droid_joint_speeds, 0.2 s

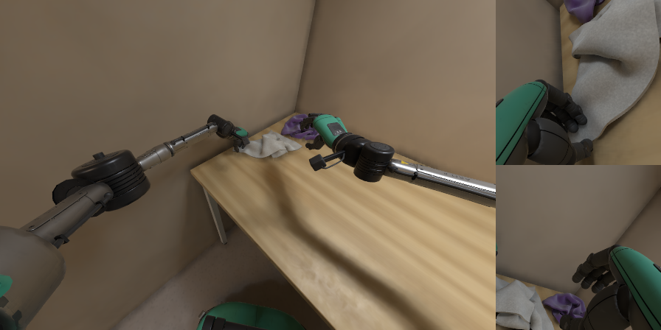R joints 83 59 -90 117 -4 -37 88, 597 -102 194, 62 25 -74, 69 28 67, 44, tips 15 18 124, 21 76 126, 4 76 125, -13 77 121, -27 78 109. L joints 73 22 -72 50 58 -41 0, 723 147 19, 14 11 -98, -88 46 -7, 17, tips 15 -31 125, 21 -64 126, 4 -62 125, -13 -64 121, -28 -63 109. Torso joints 245. Base. Head 9 38. Camera 138 13 500, 70 12 -70, 15 -99 -2

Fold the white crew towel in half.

[0.00, 0.00, 0.00, 0.00, 0.00, 0.00, 0.00, 0.54, 0.000, 0.000, 0.000, 0.000, 0.000, 0.000, 0.000, 0.000, 0.000, 0.000, 0.000, 0.000, 0.000, 0.000, 0.000, 0.06, -0.15, 0.01, -0.25, 0.12, -0.08, -0.17, 0.92, 0.000, -0.016, 0.000, 0.000, 0.014, 0.000, 0.000, 0.015, 0.000, 0.000, 0.012, 0.000, 0.000, 0.018, 0.000, 0.000, 0.000, 0.000, 0.00, 0.00, 0.00]
